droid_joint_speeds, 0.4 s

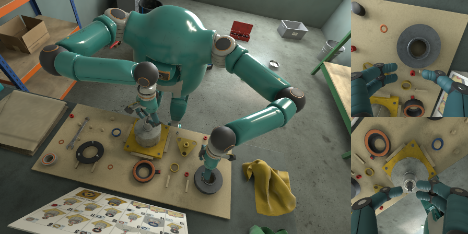R joints 108 38 -65 109 -83 97 39, 391 7 172, 0 0 -100, -56 -83 0, 24, tips 0 -21 129, 12 20 130, -12 20 131. L joints 88 75 -65 106 -89 87 58, 488 268 93, 0 0 -100, 99 11 0, 45, tips 0 32 130, 12 -30 130, -12 -30 130. Torso joints 430. Base. Camera 774 139 766, -59 -4 -81, -23 97 12

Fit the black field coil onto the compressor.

[0.07, -0.02, 0.03, -0.16, 0.05, 0.06, -0.11, 0.55, 0.000, -0.039, 0.018, 0.000, 0.052, 0.033, 0.000, 0.052, 0.030, 0.00, 0.00, 0.00, 0.00, 0.00, 0.00, 0.00, 0.64, 0.000, 0.000, 0.000, 0.000, 0.000, 0.000, 0.000, 0.000, 0.000, 0.000, 0.000, 0.000, 0.000]
